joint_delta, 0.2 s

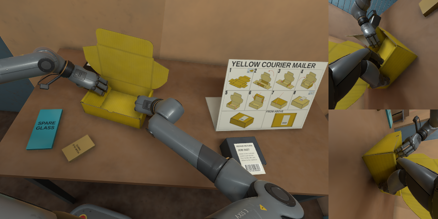R joints 38 57 -67 108 43 -23 -34, 580 -84 28, 62 2 -78, -3 100 0, 5, tips 16 36 123, 25 58 124, 6 58 123, -14 58 121. L joints 30 57 -43 105 85 -45 -65, 577 144 49, 40 -10 -91, 3 100 -9, 34, tips 17 -23 123, 26 -73 125, 6 -73 124, -15 -70 121. Torso joints 644. Base. Camera 128 -215 654, 60 8 -80, 27 -96 11

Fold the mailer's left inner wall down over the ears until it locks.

R500498499498500499500495t502509498i500498499m500497499r500499500 L514493444525329501639503t500503500i500500501m500500500r500496500 B500500500
